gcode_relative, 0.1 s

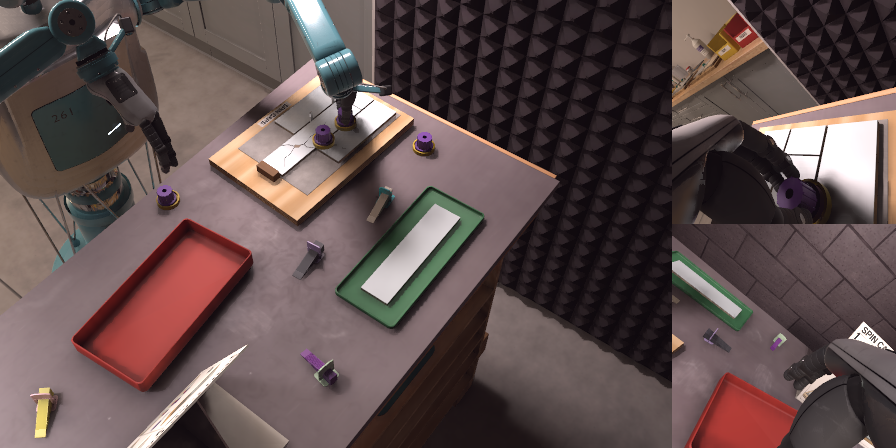R 509 -28 249, 0 0 -100, 100 0 0, 96, tips 15 -12 123, 21 106 124, 4 106 125. L 540 385 65, -1 1 -100, 78 -62 -1, 25, tips 15 -26 124, 24 -66 125, 7 -66 125. Base. Camera 1371 -375 1130, -47 40 -79, 69 73 -3

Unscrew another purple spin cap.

T2 G91 G1 X0.8 Y0.0 Z0.3 A-0.4 B-0.2 C-11.2 S31.2
T2 M100 (thumb) -0.8 3.3 0.1
T2 M100 (index) -0.1 -3.2 0.1
T2 M100 (middle) -0.1 -2.8 0.0
